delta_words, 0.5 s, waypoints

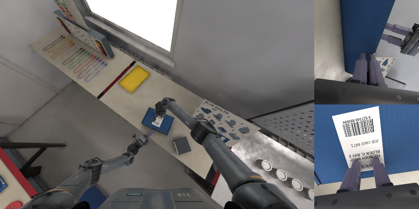R 25 912 249, 0 100 0, -91 0 41, 30. L -43 935 109, 70 22 68, 10 -97 22, 9. Base. Head 0 69. Camera 1004, 0 93 36, 100 0 0

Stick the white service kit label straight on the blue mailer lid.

R down 3 tipaway 0 open 1 L right 5 down 12 away 10 tipaway 0 open 1 B500500500
